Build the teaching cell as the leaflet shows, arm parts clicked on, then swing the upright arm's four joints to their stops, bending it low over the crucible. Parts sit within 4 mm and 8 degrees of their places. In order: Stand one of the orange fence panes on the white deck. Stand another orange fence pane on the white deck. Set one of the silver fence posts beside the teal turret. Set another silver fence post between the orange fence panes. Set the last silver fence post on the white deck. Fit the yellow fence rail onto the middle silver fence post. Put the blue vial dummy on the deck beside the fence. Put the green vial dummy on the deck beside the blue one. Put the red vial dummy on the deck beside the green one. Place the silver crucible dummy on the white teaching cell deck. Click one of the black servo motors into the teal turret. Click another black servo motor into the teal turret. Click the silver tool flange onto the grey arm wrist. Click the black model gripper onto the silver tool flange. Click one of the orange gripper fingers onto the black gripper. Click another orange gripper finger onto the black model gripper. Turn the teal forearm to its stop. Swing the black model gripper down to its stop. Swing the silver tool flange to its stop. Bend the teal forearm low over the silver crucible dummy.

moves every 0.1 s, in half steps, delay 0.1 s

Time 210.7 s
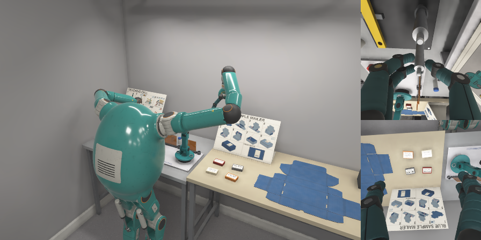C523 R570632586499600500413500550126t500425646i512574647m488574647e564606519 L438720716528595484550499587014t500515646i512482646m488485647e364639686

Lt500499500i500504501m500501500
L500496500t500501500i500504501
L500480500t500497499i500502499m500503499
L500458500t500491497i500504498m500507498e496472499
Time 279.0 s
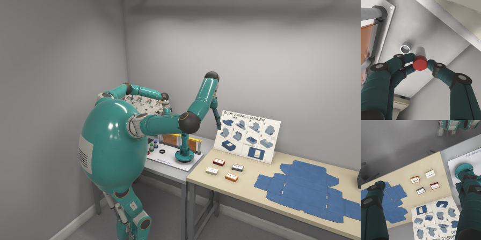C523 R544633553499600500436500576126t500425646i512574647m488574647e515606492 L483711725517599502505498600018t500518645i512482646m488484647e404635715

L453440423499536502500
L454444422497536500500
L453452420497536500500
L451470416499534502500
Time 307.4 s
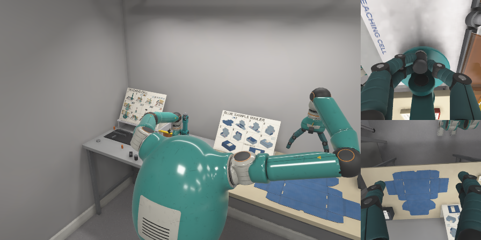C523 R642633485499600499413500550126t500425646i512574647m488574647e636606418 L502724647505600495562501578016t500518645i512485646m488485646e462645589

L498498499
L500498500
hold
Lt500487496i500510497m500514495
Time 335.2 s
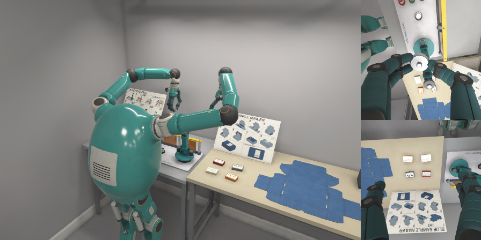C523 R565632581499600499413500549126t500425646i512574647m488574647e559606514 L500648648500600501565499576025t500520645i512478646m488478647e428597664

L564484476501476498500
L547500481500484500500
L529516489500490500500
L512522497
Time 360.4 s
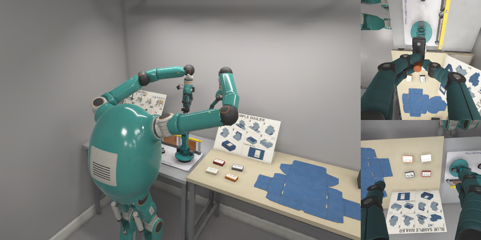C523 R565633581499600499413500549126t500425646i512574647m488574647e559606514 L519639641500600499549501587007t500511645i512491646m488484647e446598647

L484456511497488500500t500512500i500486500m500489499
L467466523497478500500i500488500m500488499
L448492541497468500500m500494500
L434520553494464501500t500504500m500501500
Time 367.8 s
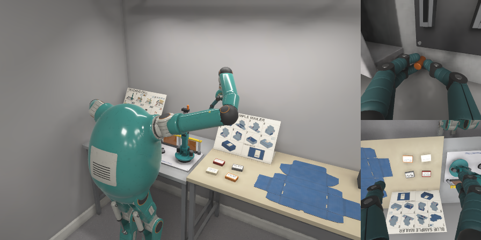C523 R565633581499600499413500549126t500425646i512574647m488574647e559606513 L355740766511591540448540424007t500513646i512491647m488488647e356655676

L500502500t500495498i500504498m500503499
L498500499t500492497m500502498
L500494497i500504498m500504498
L499486494i500505498
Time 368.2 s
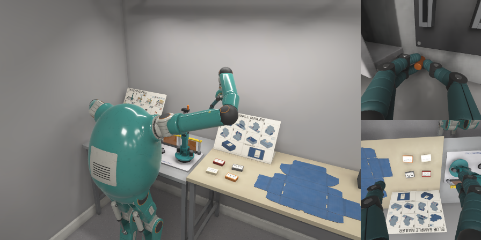C523 R565633581499600499413500549126t500425646i512574647m488574647e559606513 L355740766511591540448540424004t500512645i512492647m488489646e356655675

L499478492
L499470489
L499460484
L503456480500502500500
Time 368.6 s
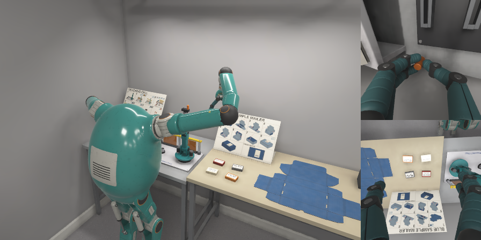C523 R565633581499600499413500549126t500425646i512574647m488574647e559606513 L355733764511591540448540424004t500511645i512493646m488489646e349646674

L515460474500510500500
L534466469498520499500
L548466461497528500500
L556462457499534502500
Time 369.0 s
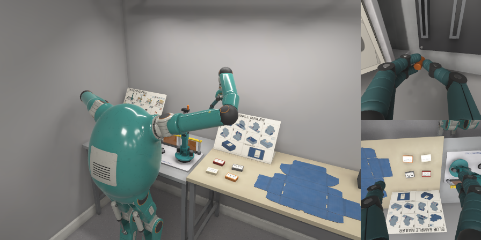C523 R565633581499600499413500549126t500425646i512574647m488574647e559606513 L360727758515591539441540430004t500511645i512493646m488489646e344638672

L561456454500538500500
L565454449498538499500
L566454447498538499500
L568454449500540500500
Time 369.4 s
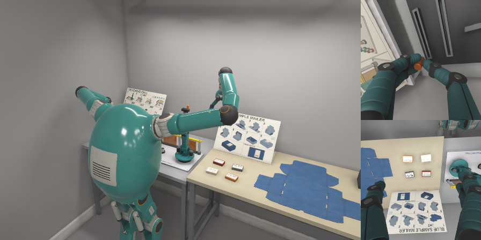C523 R565633581499600499413500549126t500425646i512574647m488574647e559606513 L376716746526591532422539451004t500511645i512492646m488489646e337627667

L568454449499540502500
L566454450499540502500
L565456449500540500500
L565456449498540499500
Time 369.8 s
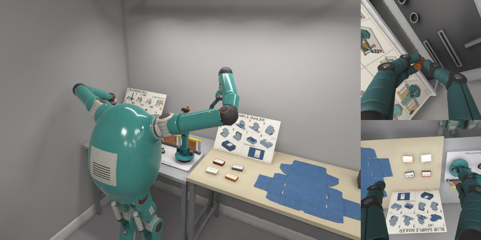C523 R565633581499600499413500549126t500425646i512574647m488574647e559606514 L390707735533592523411538476004t500511645i512493646m488489646e335622664

L568454449497540500500
L568454449499538502500e509484505
L568454449500538500500e512484507
L568456449500540500500e514486508
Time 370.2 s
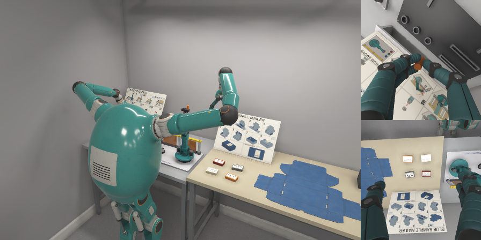C523 R565633581499600499413500549126t500425646i512574647m488574647e559606514 L405697724537592512407537502004t500511645i512493646m488489646e337619665

L566454450500540500500
L565456449499538502500
L568456449499538502500
L568456449499540502500
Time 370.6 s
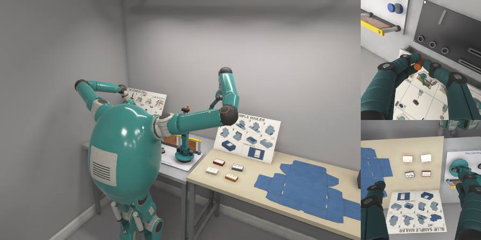C523 R565632581499600499413500549126t500425646i512574647m488574647e559606514 L418689714538592502410536525004t500511645i512493646m488489646e339617667

L568454449500540500500
L568454449500540500500
L566456450500538500500
L568456449500538500500
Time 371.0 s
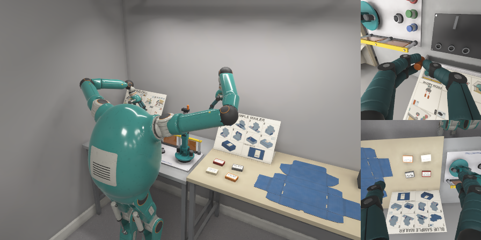C523 R565632581499600499413500549126t500425646i512574647m488574647e559606514 L433679703537593491422536551004t500511645i512492646m488489646e346616671

L568456449499538502500
L568456449499540502500e563484523
L569456450500540500500
L568454451500538500500
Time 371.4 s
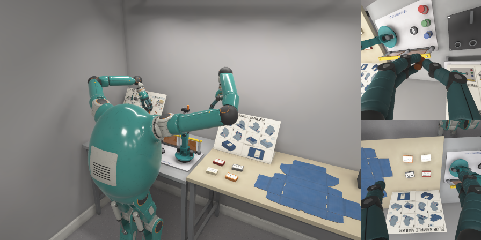C523 R565632581499600499413500549126t500425646i512574647m488574647e559606514 L450668691531593480442535573004t500511645i512492646m488489646e362613677

L568456449500538500500
L568456449502540501500
L568456449502540501500
L568456449500538500500
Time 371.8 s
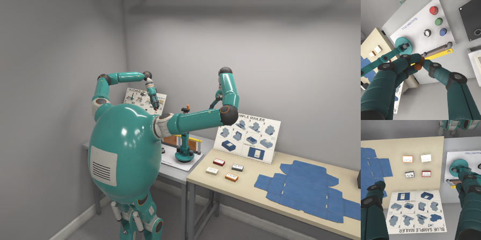C523 R565633581499600499413500549126t500425646i512574647m488574647e559606514 L465658680523593472465534587004t500511645i512492646m488489646e379610680

L568456449500538500500
L568456449501538498500
L570456448501538498500
L570456448500538500500
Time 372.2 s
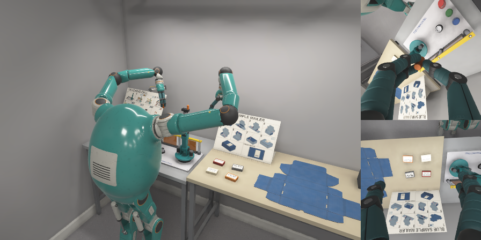C523 R565632581499600499413500549126t500425646i512574647m488574647e559606514 L478650670516593468488534593004t500511645i512493646m488489646e393608680

L569456447500540500500
L569456447501540498500
L569456447501538498500
L568458449503538500500
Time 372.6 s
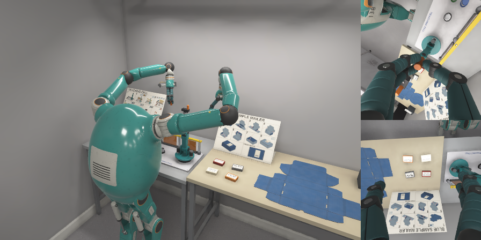C523 R565633581499600499413500549126t500425646i512574647m488574647e559606514 L493640659506594465516534593004t500511645i512493646m488489646e415604674

L569460450503538500500
L568466451500534500500
L556480457500528500500
L543496467501522498500
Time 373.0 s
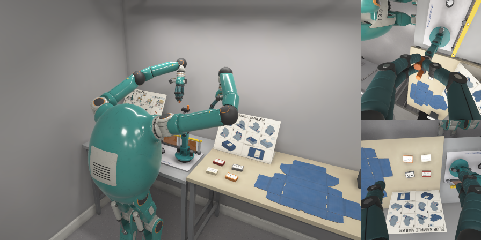C523 R565633581499600499413500549126t500425646i512574647m488574647e559606514 L508632647495594466542533584004t500511645i512493646m488489646e441600655

L525514481501514498500
L511526493
L503518500500502500500
L502506501
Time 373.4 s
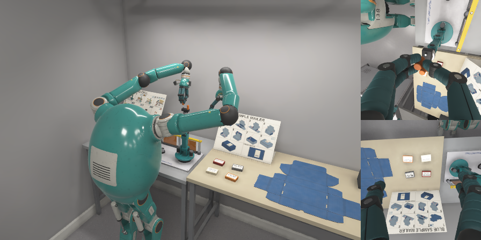C523 R565633581499600499413500549126t500425646i512574647m488574647e559606514 L512635644493594466548533582004t500511645i512493646m488489646e446602651

hold
hold
L500504500506500499500
L498508499510500497500
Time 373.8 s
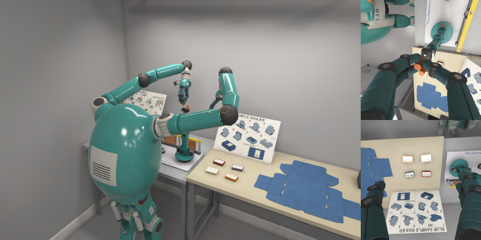C523 R565633581499600499413500549126t500425646i512574647m488574647e559606514 L512636644493594468548531582004t500511645i512493646m488489646e445602651

L498510499511500499500
L500508500511500499500
L500504500
hold
